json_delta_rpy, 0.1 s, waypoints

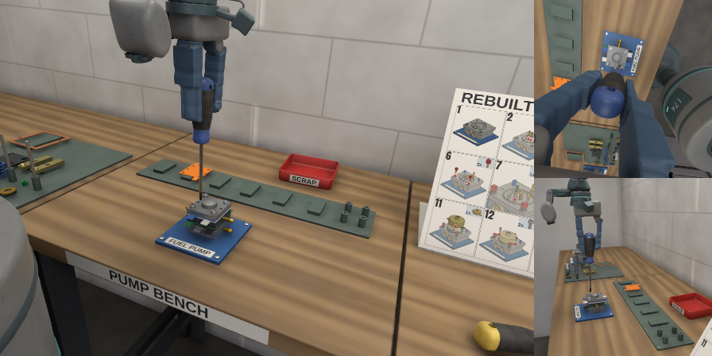R 397 -135 226, 0 1 -100, -99 10 0, 31. Base. Camera -52 -417 372, 85 30 -43, 36 -93 7

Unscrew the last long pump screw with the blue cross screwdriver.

{"arm": {"position": {"x": 8.2, "y": -0.5, "z": 0.1}, "rotation": {"roll": 0.0, "pitch": 0.0, "yaw": -31.5}, "grip": 0.00}, "base": {"forward": 0.1, "left": 0.0, "turn_left": 0.0}}
